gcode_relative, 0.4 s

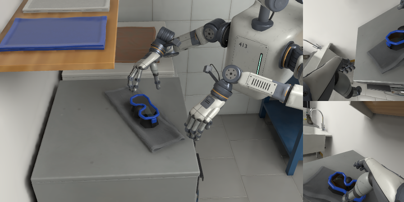R 413 -249 139, 32 32 -89, 93 -31 22, 93, tips 15 -7 124, 21 101 126, 4 101 126, -13 101 122, -27 98 105. L 452 30 114, 1 1 -100, -96 29 0, 56, tips 15 -12 124, 21 -82 125, 4 -82 125, -12 -83 122, -28 -85 109. Camera 1206 497 891, -59 -54 -60, -67 74 0

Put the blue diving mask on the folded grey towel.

T1 G91 G1 X-22.4 Y-7.6 Z21.3 A0.0 B0.0 C0.0 S93.2
T2 G91 G1 X0.0 Y0.0 Z0.0 A0.0 B0.0 C0.0 S56.0
